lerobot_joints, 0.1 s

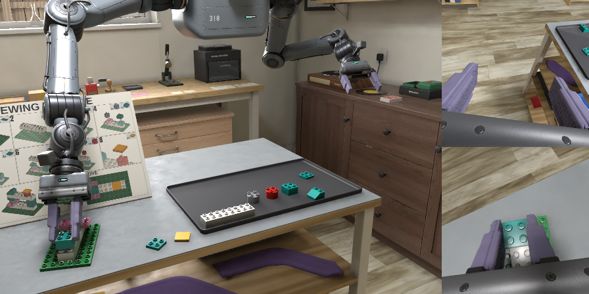R joints 65 66 -111 64 -5 -7 -70, 585 -631 59, 67 -19 -72, -27 -96 0, 31. L joints -43 9 55 135 -66 -6 -146, 295 395 202, 82 -27 -51, -34 -94 -5, 94. Torso joints 655. Base. Camera 1356 -631 471, -86 39 -32, 42 91 -3
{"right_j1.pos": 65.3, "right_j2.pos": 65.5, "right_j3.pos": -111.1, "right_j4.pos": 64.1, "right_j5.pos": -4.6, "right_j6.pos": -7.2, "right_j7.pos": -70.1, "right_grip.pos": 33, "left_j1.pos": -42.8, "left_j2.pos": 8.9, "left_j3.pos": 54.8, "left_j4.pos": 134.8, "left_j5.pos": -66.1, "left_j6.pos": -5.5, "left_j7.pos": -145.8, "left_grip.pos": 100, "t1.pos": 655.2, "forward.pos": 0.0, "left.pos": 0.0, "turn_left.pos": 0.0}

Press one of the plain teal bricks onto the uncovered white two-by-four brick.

{"right_j1.pos": 64.9, "right_j2.pos": 65.3, "right_j3.pos": -111.1, "right_j4.pos": 63.6, "right_j5.pos": -4.3, "right_j6.pos": -7.0, "right_j7.pos": -70.0, "right_grip.pos": 0, "left_j1.pos": -42.8, "left_j2.pos": 8.9, "left_j3.pos": 54.8, "left_j4.pos": 134.8, "left_j5.pos": -66.1, "left_j6.pos": -5.5, "left_j7.pos": -145.8, "left_grip.pos": 100, "t1.pos": 655.3, "forward.pos": 0.0, "left.pos": -0.1, "turn_left.pos": 0.0}
